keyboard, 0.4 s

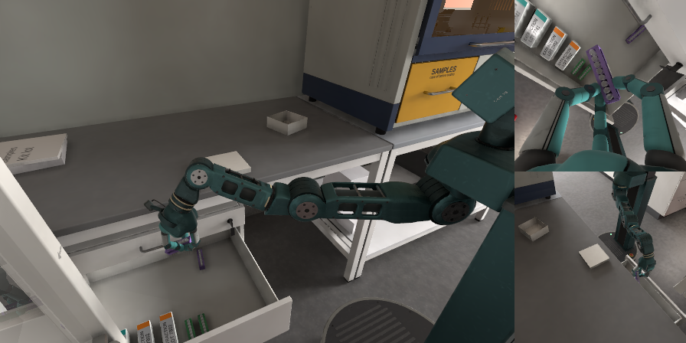R -202 578 554, -5 99 15, 80 -5 60, 12, tips 0 -7 151, 25 14 152, -6 3 150. Camera 1338, 0 52 85, 100 0 0

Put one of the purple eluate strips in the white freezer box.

> r36 x12
